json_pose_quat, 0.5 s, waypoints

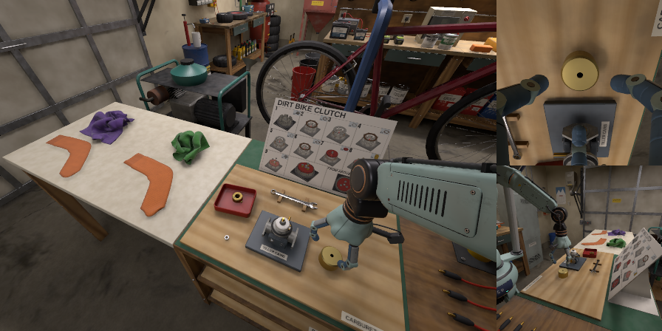R 368 234 104, 0 2 -100, -95 30 0, 76, tips 0 -46 147, 40 23 146, -40 23 147. Base. Camera 41 261 615, 57 45 -69, 62 -78 0
{"arm": {"position": [0.368, 0.234, 0.104], "rotation": [0.005, -0.592, 0.806, 0.007], "gripper": 0.076, "thumb": [0.000, -0.046, 0.147], "index": [0.040, 0.023, 0.146], "middle": [-0.040, 0.023, 0.147]}, "base": [0.000, 0.000, 0.000]}

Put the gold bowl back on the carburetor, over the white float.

{"arm": {"position": [0.371, 0.223, 0.074], "rotation": [0.009, -0.595, 0.804, 0.004], "gripper": 0.075}}
